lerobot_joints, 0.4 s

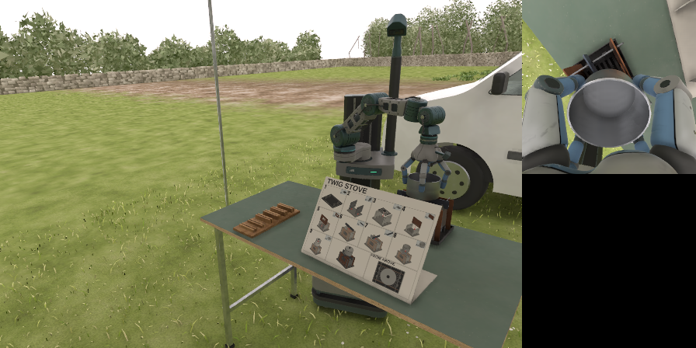R joints 18 -65 42 59 0 79 145, 555 301 992, 0 0 -100, -16 -99 0, 112, tips 0 -65 157, 65 0 158, 0 65 158, -65 0 158. Torso joints 586. Base. Camera 1945 172 1479, -88 -35 -32, -36 93 -5
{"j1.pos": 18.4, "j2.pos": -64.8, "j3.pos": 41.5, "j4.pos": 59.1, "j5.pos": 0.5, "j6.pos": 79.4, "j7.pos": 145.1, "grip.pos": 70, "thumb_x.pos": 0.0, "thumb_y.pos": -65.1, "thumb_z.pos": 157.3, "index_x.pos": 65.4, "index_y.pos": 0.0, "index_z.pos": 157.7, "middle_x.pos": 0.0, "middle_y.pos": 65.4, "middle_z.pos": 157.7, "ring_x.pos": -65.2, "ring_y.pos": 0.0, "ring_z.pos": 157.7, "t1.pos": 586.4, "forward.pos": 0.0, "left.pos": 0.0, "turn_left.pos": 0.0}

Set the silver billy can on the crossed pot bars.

{"j1.pos": 18.4, "j2.pos": -64.9, "j3.pos": 41.4, "j4.pos": 59.3, "j5.pos": 0.6, "j6.pos": 79.3, "j7.pos": 145.0, "grip.pos": 73, "thumb_x.pos": 0.0, "thumb_y.pos": -68.6, "thumb_z.pos": 157.5, "index_x.pos": 69.0, "index_y.pos": 0.0, "index_z.pos": 157.8, "middle_x.pos": 0.0, "middle_y.pos": 68.8, "middle_z.pos": 157.7, "ring_x.pos": -68.6, "ring_y.pos": 0.0, "ring_z.pos": 157.7, "t1.pos": 586.2, "forward.pos": 0.0, "left.pos": 0.0, "turn_left.pos": 0.0}
